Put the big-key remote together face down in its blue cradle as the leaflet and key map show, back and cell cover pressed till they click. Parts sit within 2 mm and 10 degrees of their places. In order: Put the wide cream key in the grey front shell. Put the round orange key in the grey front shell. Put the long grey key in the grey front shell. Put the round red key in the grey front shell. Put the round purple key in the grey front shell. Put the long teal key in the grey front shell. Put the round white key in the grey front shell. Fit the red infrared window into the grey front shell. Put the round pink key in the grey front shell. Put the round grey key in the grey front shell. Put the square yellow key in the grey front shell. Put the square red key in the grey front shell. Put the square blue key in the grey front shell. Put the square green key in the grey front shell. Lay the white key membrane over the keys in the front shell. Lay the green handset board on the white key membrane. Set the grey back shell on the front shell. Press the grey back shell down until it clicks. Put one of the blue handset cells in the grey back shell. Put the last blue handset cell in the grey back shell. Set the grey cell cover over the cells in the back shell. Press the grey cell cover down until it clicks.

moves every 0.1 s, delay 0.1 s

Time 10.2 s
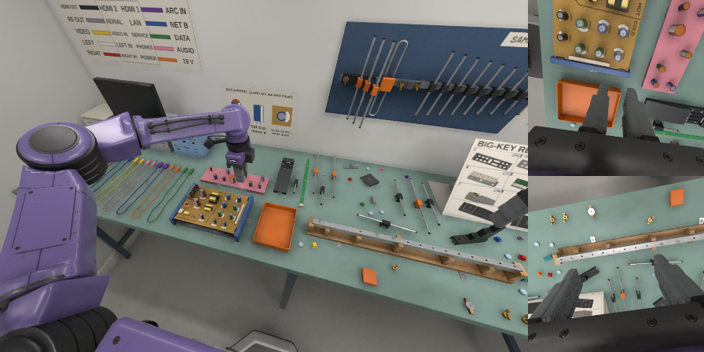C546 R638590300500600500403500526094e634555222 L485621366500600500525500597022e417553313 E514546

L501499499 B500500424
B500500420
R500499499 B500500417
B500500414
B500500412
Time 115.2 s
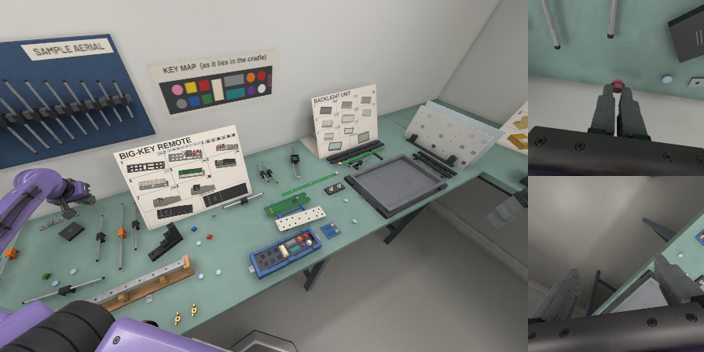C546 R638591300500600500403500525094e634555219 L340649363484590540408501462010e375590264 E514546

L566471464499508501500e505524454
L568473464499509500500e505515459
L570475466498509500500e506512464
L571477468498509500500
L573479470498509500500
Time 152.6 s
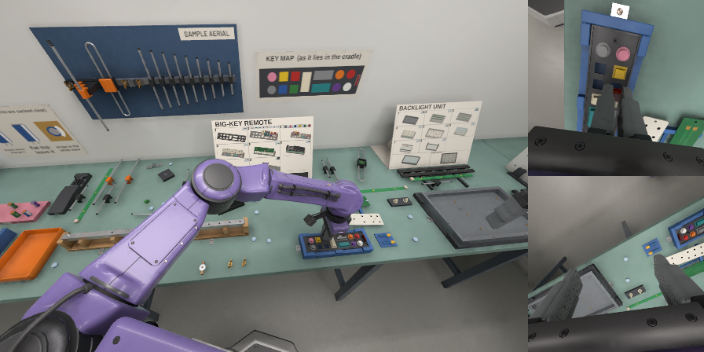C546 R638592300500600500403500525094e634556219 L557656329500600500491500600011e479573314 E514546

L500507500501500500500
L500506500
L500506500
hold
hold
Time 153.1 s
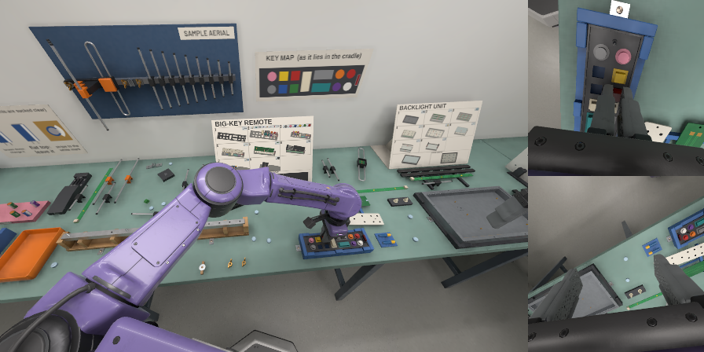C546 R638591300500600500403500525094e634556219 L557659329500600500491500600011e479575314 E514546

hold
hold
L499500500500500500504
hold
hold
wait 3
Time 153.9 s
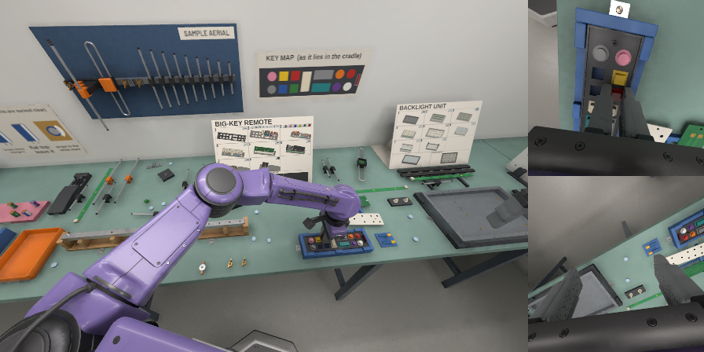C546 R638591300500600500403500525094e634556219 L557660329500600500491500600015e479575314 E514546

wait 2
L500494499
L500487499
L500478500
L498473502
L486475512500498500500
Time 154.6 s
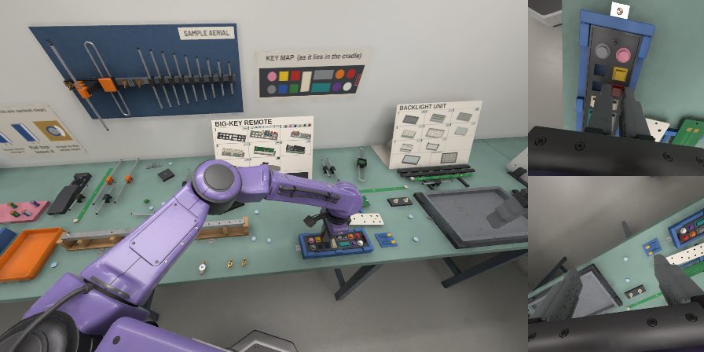C546 R638591300500600500403500525094e634556219 L557657329500600500491500600015e479573314 E514546

L471480523500495500507e472487512
L454483536499491500500e459488516
L444483544499488500500e452488516
L438483549499486500500e450486513
L437485550500484501500e453490510
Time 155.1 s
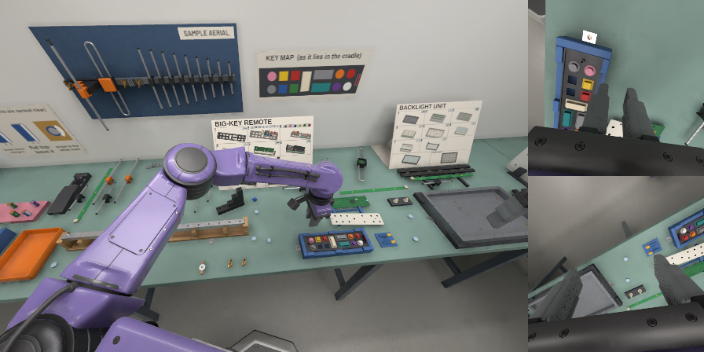C546 R638591300499600500403500525094e634556219 L542647341500600500480500598022e467567319 E514546

L437493550500482501500
L438501549500482501500
L438511550500482500500
L439517549500484500500e468511502
L443520545500486500500e474516502
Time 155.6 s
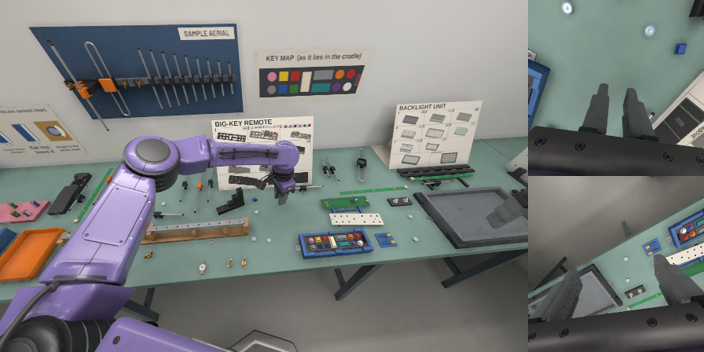C546 R638591300499600500403500525094e634556219 L516646362500600500457500590022e449565322 E514546

L449519540500489500500e479517501
L459515532500492500500e487513501
L469511524501494501500e490511500
L482506514e495507500
Le498503500
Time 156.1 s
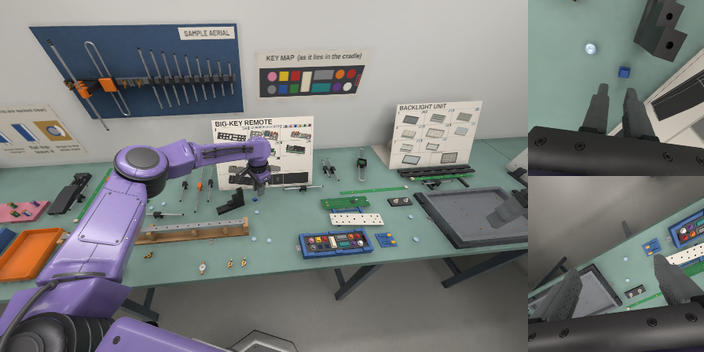C546 R638591300500600500403500525094e634556219 L498653377500600500444500583022e440571322 E514546

L498501502500500500500
hold
L500500500
hold
L498505499
L495513497500499500500
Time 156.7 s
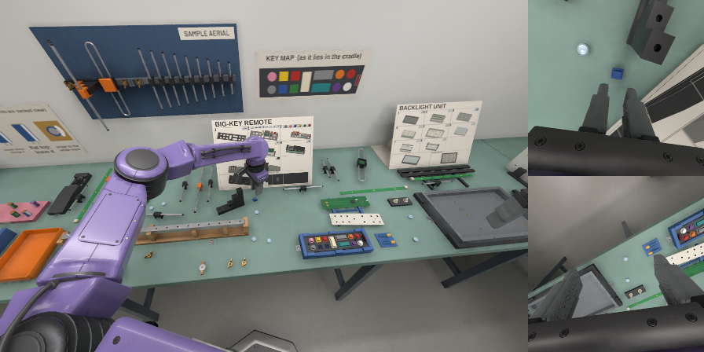C546 R638591300500600500403500525094e634556219 L497653378500600500444500583022e440572322 E514546

L493522495
L493528495
L495527497
L497521498
L499512500
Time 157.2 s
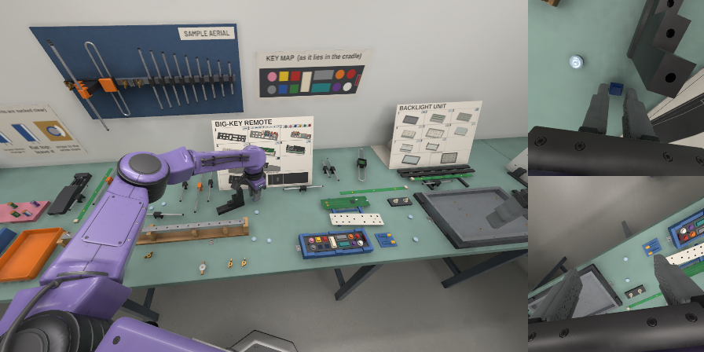C546 R638591300500600500403500525094e634556219 L494663377500600500443500582022e439575323 E514546

L500506500
hold
hold
hold
L500499500500500500487
hold
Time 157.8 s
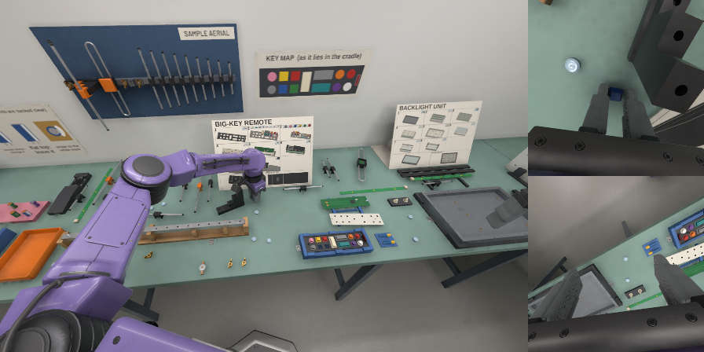C546 R638591300500600500403500525094e634556219 L494665377500600500443500582022e440576323 E514546

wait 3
L500500500500500500497
hold
hold
L500492499
L500482500
L500468500
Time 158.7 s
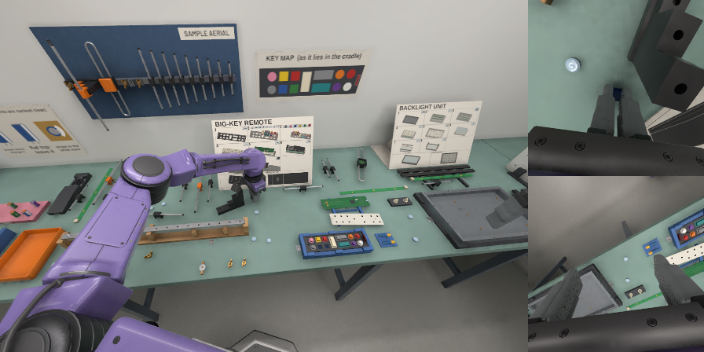C546 R638591300500600500403500525094e634556219 L494665377500600500443500582011e440576323 E514546

L501462498e490481498
L511465489500502500500e494481498
L523473478500504500500e499483498
L536478466500507500500e507483499
L544479458500509500500e512482499
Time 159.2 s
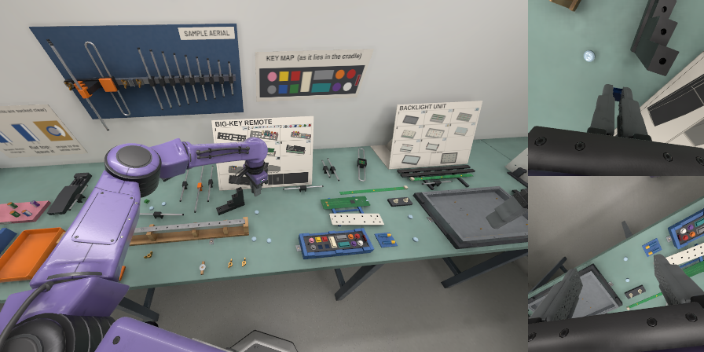C546 R638591300500600500403500525094e634556219 L497651374500600500445500583011e437568322 E514546

L549478454500512500500e517483499
L550478453500514500500e522485499
L551483452499515500500e526490499
L551490451499516500500e529492498
L551502451499516500500e535498498
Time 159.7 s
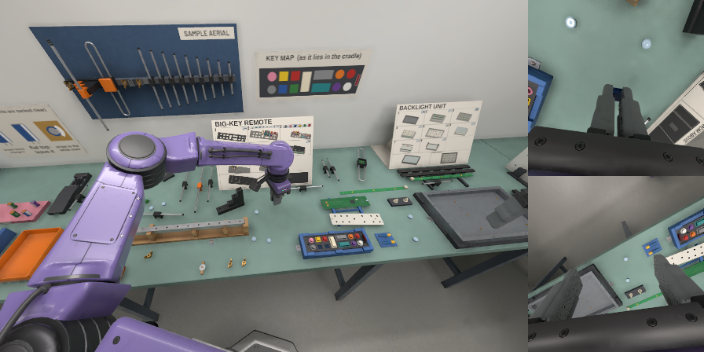C546 R638591300500600500403500525094e634556219 L517643356500600501459499591011e444562322 E514546

L551511452500516500500e537504497
L551519453500515500500e541511496
L549523454500513500500e542514494
L546522457500511500500e541515492
L541520461500509499500e538514491
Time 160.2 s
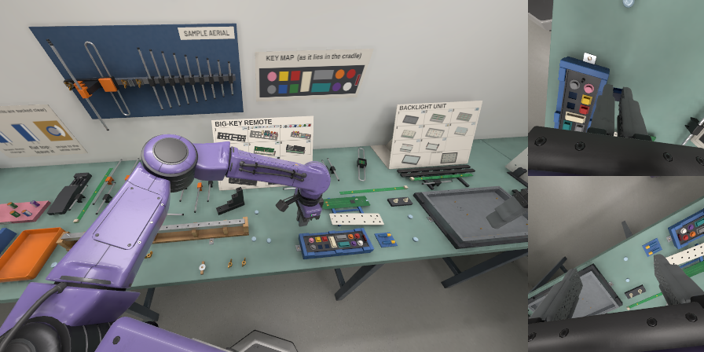C546 R638591300500600500403500525094e634556219 L538647335499600500481500598011e460563320 E514546

L533516468500507499500e530514492
L524512477500505499500e523509493
L514507486e512507496
Le506503498
hold
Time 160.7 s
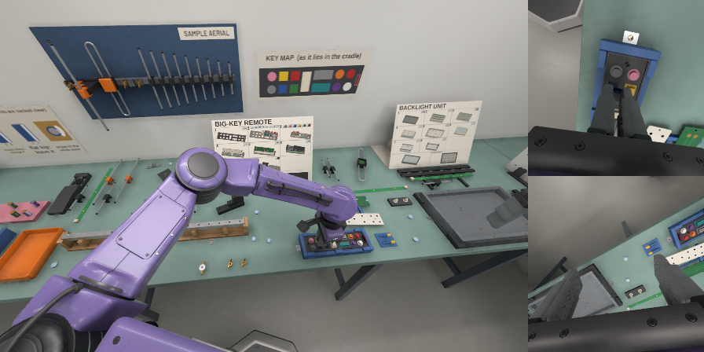C546 R638591300500600500403500525094e634556219 L550653323500600500490500600011e473568317 E514546

L500500500
hold
hold
L500504500
L500509501
L500512501
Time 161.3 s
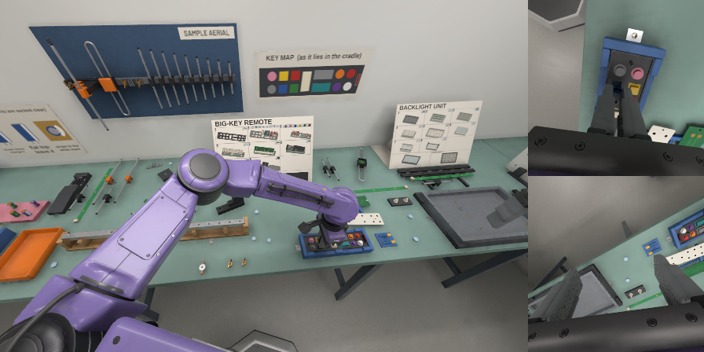C546 R638591300500600500403500525094e634555219 L552654322500600500491500600011e473569317 E514546

L500511501
L500509500
L500507500499500500500
L499507500
L499506500
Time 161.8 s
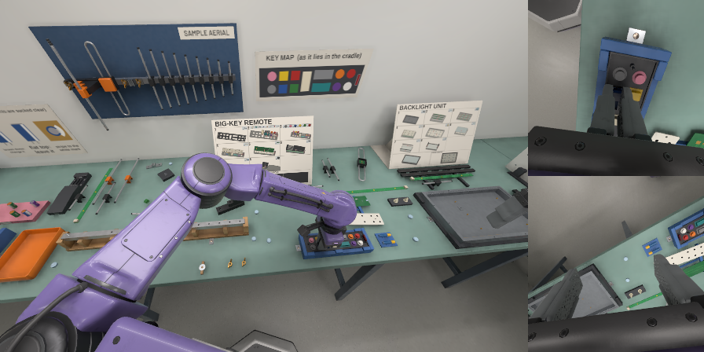C546 R638591300500600500403500525094e634555219 L552658322500600500491500600011e474571316 E514546

hold
hold
L500500500
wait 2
L500500500500500500504
hold
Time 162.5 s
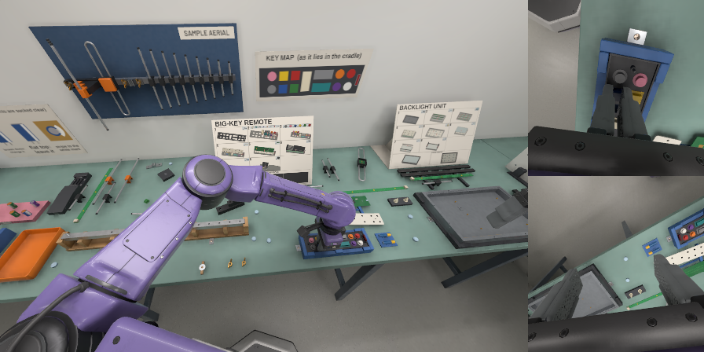C546 R638591300500600500403500525094e634555219 L552660322500600499491501600011e474572316 E514546

hold
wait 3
L500494500
L500487500
L500478500
L497474501
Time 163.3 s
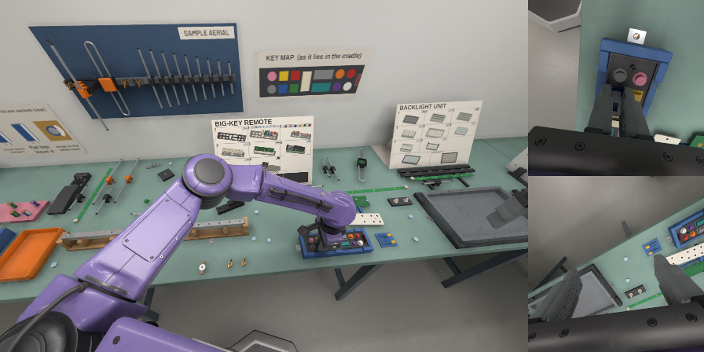C546 R638591300500600500403500525094e634555219 L552659322500600499491501600015e474571316 E514546

L483475504500501500500e481483506
L466480510500502500507e465486511
L447483516500504500500e447486514
L435483520500505500500e437484512
L428482521500505500500e430484508
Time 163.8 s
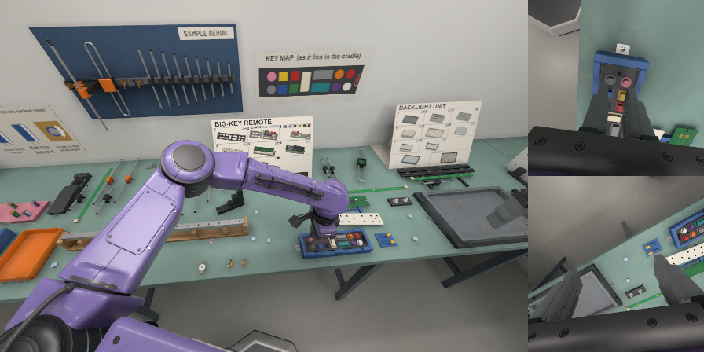C546 R638591300499600500403499525094e633556219 L545650324500600500492500600022e464565319 E514546

L426481521500506501500e429486502
L426481521500506501500e428488496
L427482521499507501500e430492491
L426483521499507501500e431495486
L425484521499508501500e432499481
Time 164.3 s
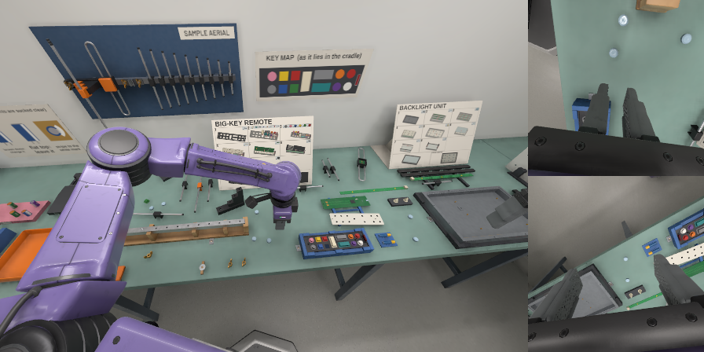C546 R638591300499600500403500525094e634556219 L513641334501600500501500600022e435559320 E514546

L424487522500508501500e436503477
L425490522500509501500e438506473
L425492522500509501500e444509471
L425493522500509501500e449511469
L424495522500509501500e453513467
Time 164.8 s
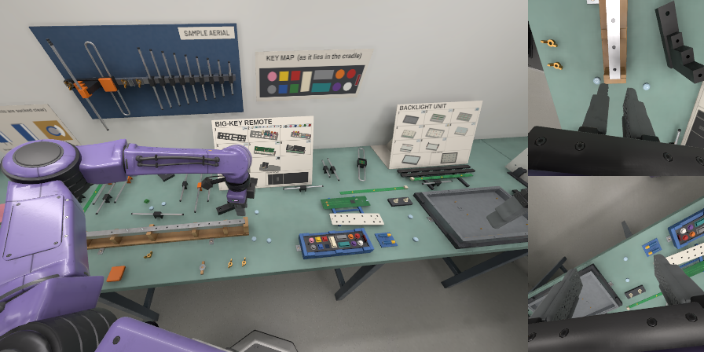C546 R638591300499600500403500525094e634556219 L483636343501600500513500599022e408560311 E514546

L423497522499509501500e458513466
L423500522499509501500e463516467
L423504523500509501500
L424509523500509501500
L424513522500508501500
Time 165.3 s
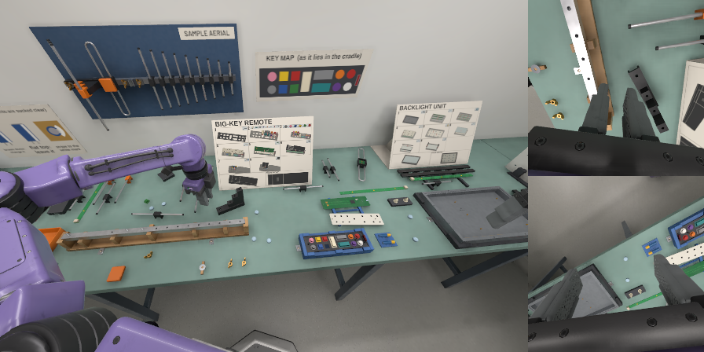C546 R638591300500600500403500525094e634556219 L452635353501600500526500597022e390566297 E514546

L426517522500508501500
L427520521500507501500
L428522521500507501500
L427523521500507500500
L427523521500506500500
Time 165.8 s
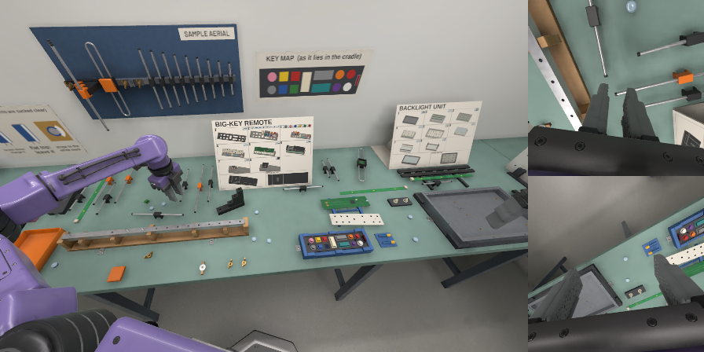C546 R638592300500600500403500525094e634556219 L421641362500600499537501593022e383571289 E514546

L428523521501506500500
L434521520501505501500
L441519518501504501500e506507511
L452515515501503501500e507507511
L464511511
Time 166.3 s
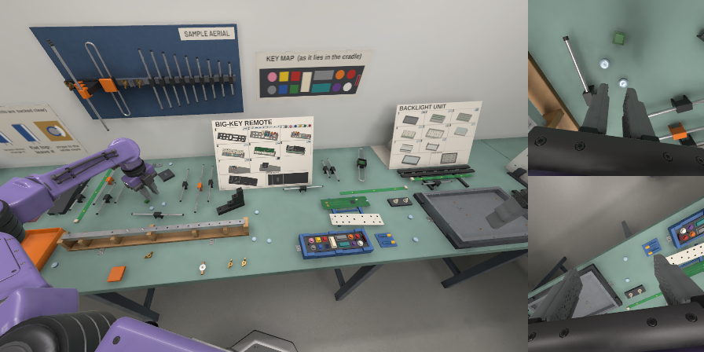C546 R638592300500600500403500525094e634556219 L392651371500600499544501590022e384573291 E514546

L479506507
hold
L498500502
hold
hold
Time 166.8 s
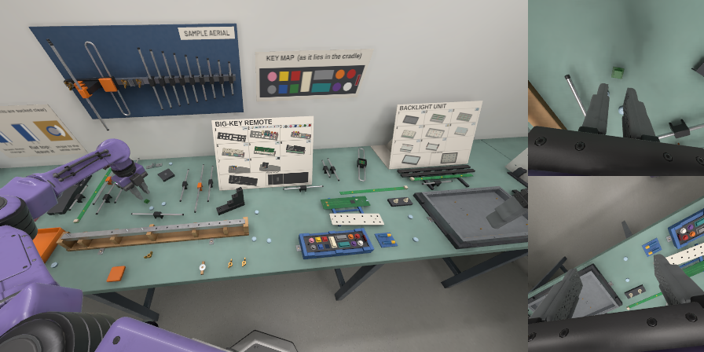C546 R638591300500600500403500525094e634556219 L383653374500600500545500589022e386574293 E514546

hold
L496509502
L492518504
L491527504
L493529504
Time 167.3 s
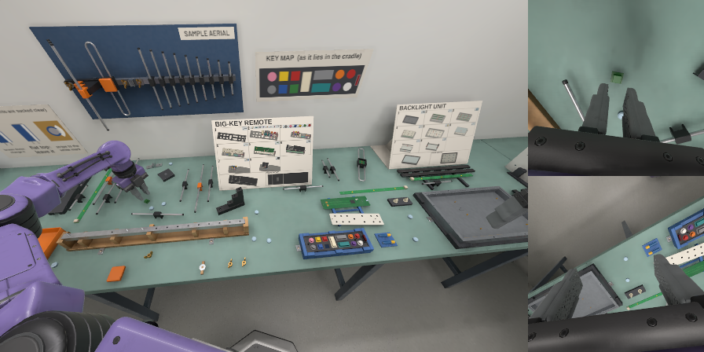C546 R638591300500600500403500525094e634556219 L381657375500600500545500589022e387575295 E514546

L496525502
L498517501
L500509500
hold
hold
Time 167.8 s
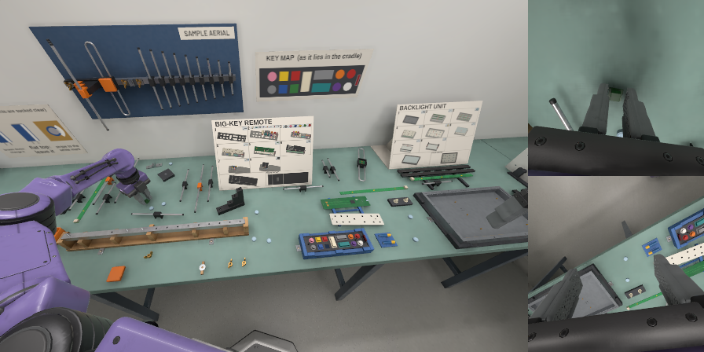C546 R638591300500600500403500525094e634556219 L380665375500600500545500589022e390578298 E514546

hold
L500500500500499500487
hold
hold
hold
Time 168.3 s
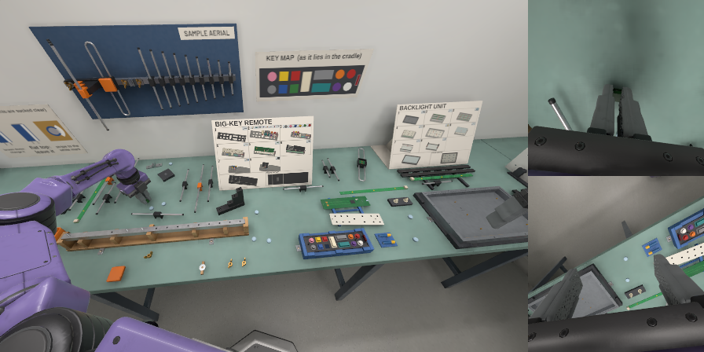C546 R638591300500600500403500525094e634556219 L380665375500600500545500589011e390578298 E514546

L500500500500500500497
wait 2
L500491499
L500481499
L499469500
L503462499
L517465495
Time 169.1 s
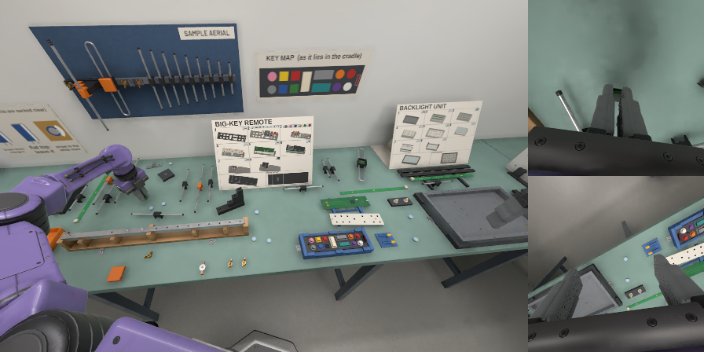C546 R638591300500600500403500525094e634556219 L380659375500600500545500589011e389576297 E514546

L535471490499499500500
L554476484499497500500
L566476481499496500500e489496484
L574475479500495500500
L576475478500494500500
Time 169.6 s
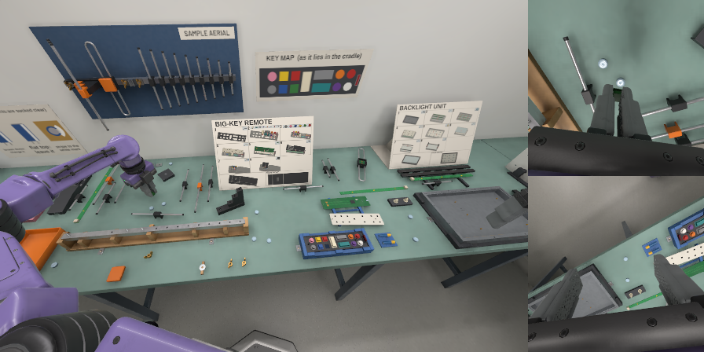C546 R638591300500600500403500525094e634556219 L398647370500600500542500591011e384572290 E514546

L577476478500493500500
L578479477499493500500
L578480477499493499500
L579481477499493499500e512489516
L579482477499492499500e518487522
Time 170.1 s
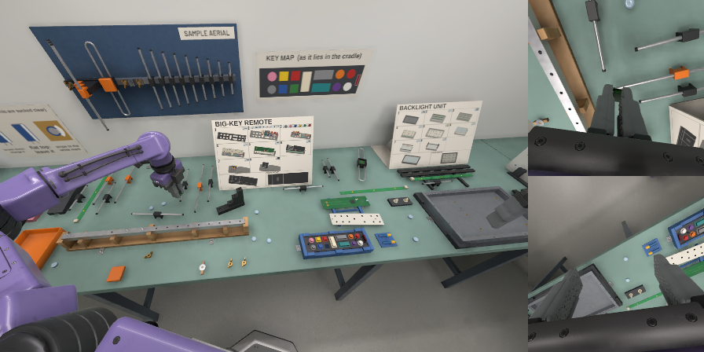C546 R638591300500600500403500525094e634556219 L426638362499600500534500594011e384569290 E514546

L579484476499492499500e523485526
L580489476499491499500e529483530
L580494476500491499500e534483532
L581499477500491499500e540484534
L581501476500491499500e546484534
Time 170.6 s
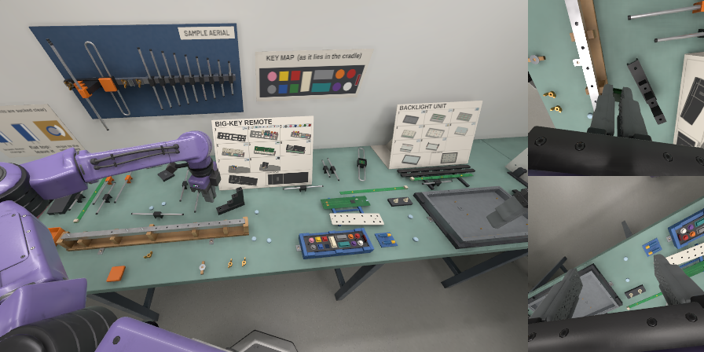C546 R638591300500600500403500525094e634556219 L462632351499600500521500598011e394563301 E514546

L581501476499491499500e552484533
L581502476499491499500e557486531
L580507477500492499500e563491529
L579513477500492499500e566494525
L579519477500492499500e570502522
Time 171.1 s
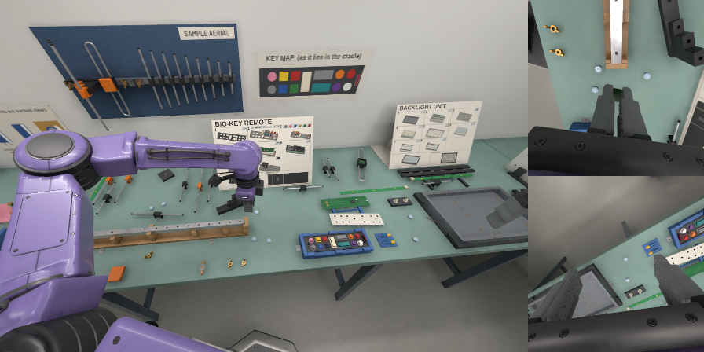C546 R638591300500600500403500525094e634556219 L495633341499600500509500600011e416556314 E514546

L578522477500492499500e572505517
L578525477500493499500e574511512
L577526477500494499500e575514506
L577527478500494499500e575519500
L576527478500494499500e573523494
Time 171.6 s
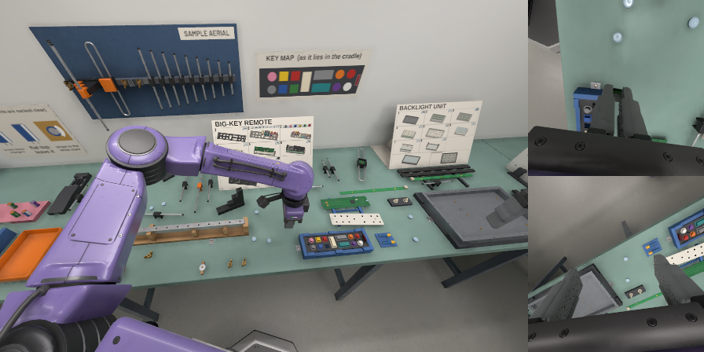C546 R638591300500600500403500525094e634556219 L527642332499600500498500600011e446558321 E514546

L571526479500495498500
L564524481500496498500
L552519485
L539514488500498499500
L524508493
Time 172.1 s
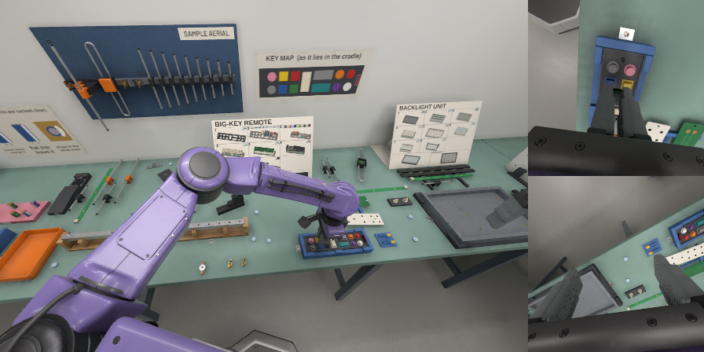C546 R638592300500600500403500525094e634556219 L553652324499600499492501600011e473567316 E514546

hold
hold
hold
hold
hold
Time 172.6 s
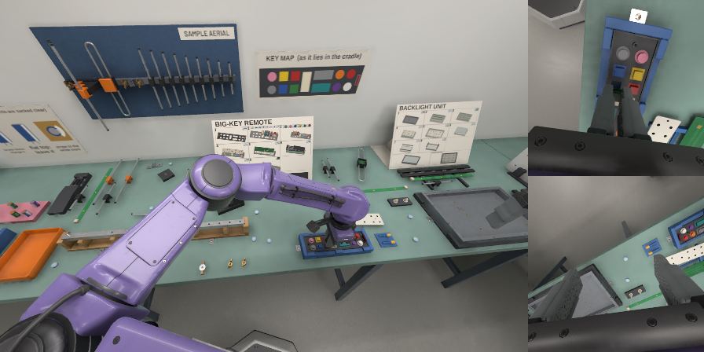C546 R638591300500600500403500525094e634556219 L557654323500600499491501600011e479570314 E514546

L500505500
L500510500
L500513500
L500513500e500511500
L499510500
L499508500
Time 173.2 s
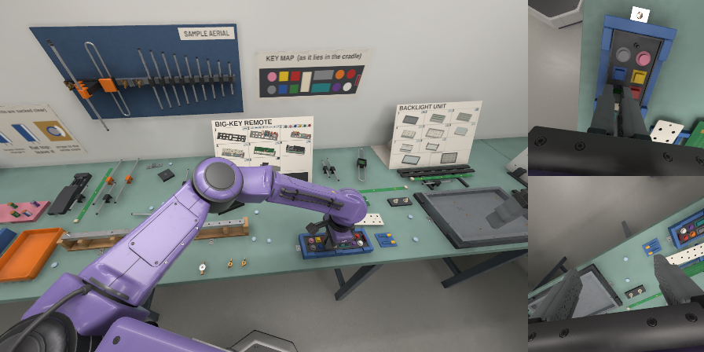C546 R638592300500600500403500525094e634556219 L557657323500600499491501600011e480572314 E514546

L499506500
L500506500
hold
L500502500
hold
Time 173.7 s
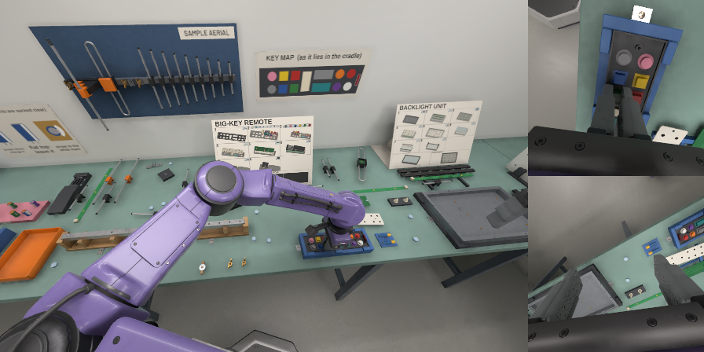C546 R638591300500600500403500525094e634555219 L557660323500600499491501600011e480574314 E514546

hold
L500500500501500500504
hold
hold
hold
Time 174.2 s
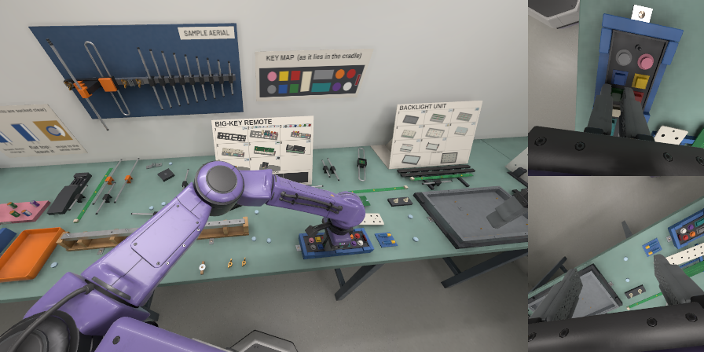C546 R638591300500600500403500525094e634556219 L557660323500600500491500600015e480574313 E514546

hold
hold
R495507505500496500468 L500494500
R489515512500492500500 L499487500
R481527521500484500500 L500478500
R475536529500478500500 L496474500
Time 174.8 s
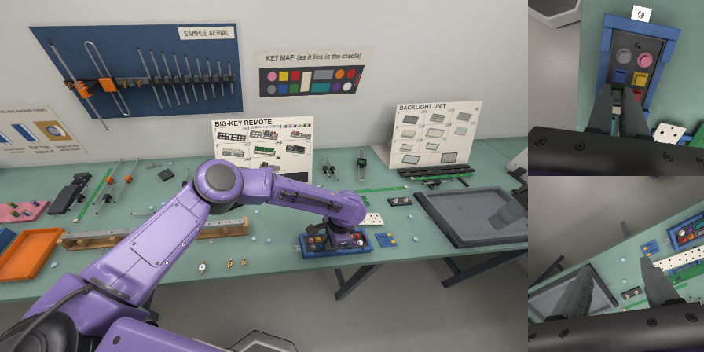C546 R636593302499600500402500522062e634555220 L557658323500600500491500600015e480572314 E514546

R469544535500469500500 L482475501
R465549539500462500500 L463480502500500500535e463478514
R463552541501455500500 L443482504e445477518
R462552542501451500500 L430482504e432477517
R463552541501449500500 L423481504e425476512
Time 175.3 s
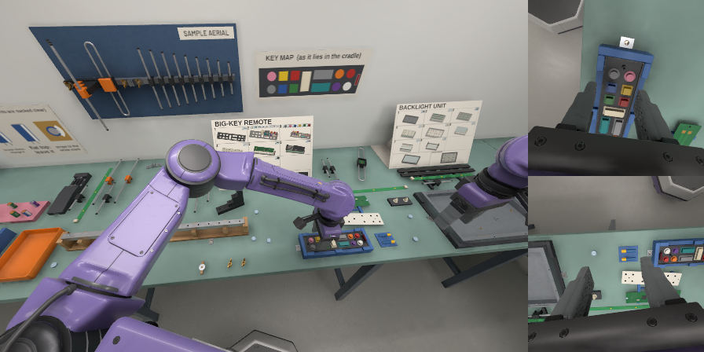C546 R624611316500600499402499478062e632554233 L548649323500600501492499600050e469564318 E514546

R463552541501449500500 L421481503e424477505
R464553541501449501500 L421481502e423479498
R464553541501449501500 L421481502e423483491
R463553541502451501500 L421480502e421486484
R463552541502455500500 L420481503499500501500e421491477
